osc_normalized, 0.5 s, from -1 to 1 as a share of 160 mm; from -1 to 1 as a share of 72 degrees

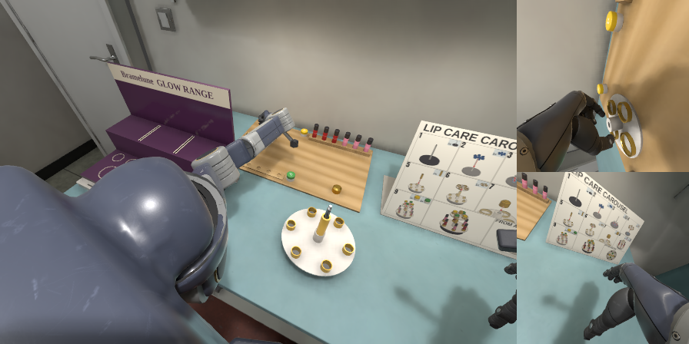R 479 -116 195, 0 0 -100, 100 0 0, 96, tips 15 -12 123, 21 106 124, 4 106 125, -13 107 122, -28 104 102. L 583 665 49, -30 64 -71, -91 -42 0, 23, tips 15 -20 124, 15 -74 126, 6 -43 74, -10 -40 66, -21 -39 60. Base. Head 51 46. Camera 85 64 606, 44 54 -72, 77 -63 0

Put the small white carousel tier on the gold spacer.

[0.000, 0.000, 0.000, 0.000, 0.000, 0.000, -1.00, 0.000, 0.000, 0.000, 0.000, 0.000, 0.000, 0.000, 0.000, 0.000, 0.000, 0.000, 0.000, 0.000, 0.000, 0.000, -0.002, -0.003, -0.082, 0.000, 0.000, 0.000, 0.52, 0.000, 0.000, 0.000, 0.000, 0.000, 0.000, 0.000, 0.000, 0.000, 0.000, 0.000, 0.000, 0.000, 0.000, 0.000, 0.000, 0.000, 0.000, 0.000, 0.000]
